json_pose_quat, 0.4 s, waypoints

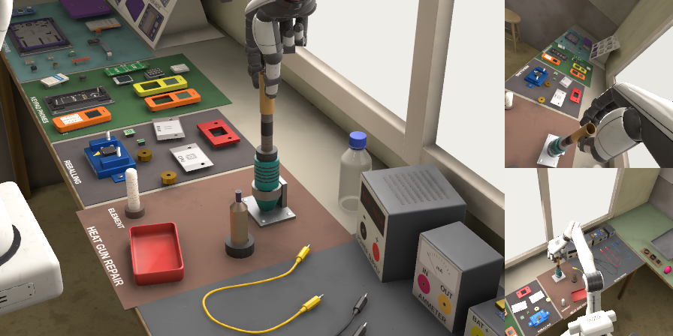R 584 -90 268, 1 -1 -100, 27 96 0, 17, tips 21 44 177, 33 84 178, 9 82 178, -14 58 83, -30 58 75. Camera -26 -1165 844, 41 75 -52, 88 -48 -1
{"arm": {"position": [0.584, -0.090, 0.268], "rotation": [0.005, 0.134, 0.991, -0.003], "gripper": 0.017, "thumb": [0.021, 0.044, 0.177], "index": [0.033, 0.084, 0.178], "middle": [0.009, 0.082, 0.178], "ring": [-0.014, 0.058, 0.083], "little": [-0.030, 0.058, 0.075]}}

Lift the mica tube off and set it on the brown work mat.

{"arm": {"position": [0.562, -0.067, 0.286], "rotation": [0.002, 0.134, 0.991, -0.003], "gripper": 0.002, "thumb": [0.022, 0.054, 0.174], "index": [0.032, 0.078, 0.176], "middle": [0.008, 0.078, 0.176], "ring": [-0.014, 0.060, 0.080], "little": [-0.030, 0.059, 0.073]}}
